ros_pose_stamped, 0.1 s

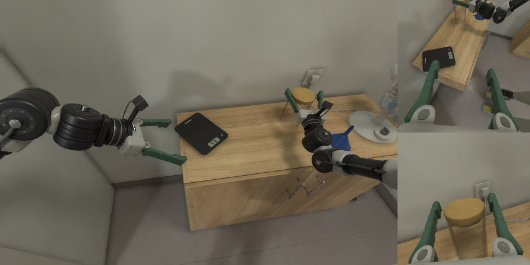R 748 -564 181, 96 -27 6, -27 -96 0, 124. L 502 14 272, 25 -71 -65, -97 -24 -10, 124. Camera 153 -11 730, 63 -9 -77, -15 -99 0
right_pose: {position: {x: 0.7482, y: -0.5643, z: 0.1807}, orientation: {x: 0.680, y: -0.092, z: 0.721, w: 0.098}}
right_gripper: {position: 0.1239}
left_pose: {position: {x: 0.5023, y: 0.0138, z: 0.2718}, orientation: {x: 0.704, y: -0.576, z: 0.353, w: 0.219}}
left_gripper: {position: 0.1240}

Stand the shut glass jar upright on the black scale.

right_pose: {position: {x: 0.7486, y: -0.5644, z: 0.1628}, orientation: {x: 0.696, y: -0.095, z: 0.706, w: 0.095}}
right_gripper: {position: 0.1240}
left_pose: {position: {x: 0.5023, y: 0.0141, z: 0.2713}, orientation: {x: 0.704, y: -0.575, z: 0.353, w: 0.219}}
